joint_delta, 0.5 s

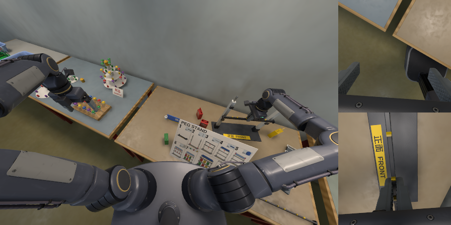R joints -110 -50 -120 77 -64 75 -89, 448 -529 191, -1 0 -100, 100 -10 -1, 5. L joints 18 3 -2 93 -19 77 -17, 371 410 402, 0 0 -100, 0 -100 0, 110. Torso joints 567. Base. Head 0 54. Camera 45 -1 831, 58 0 -81, 0 -100 0

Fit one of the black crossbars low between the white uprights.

R486473487485480484505495 B500500500 E500500
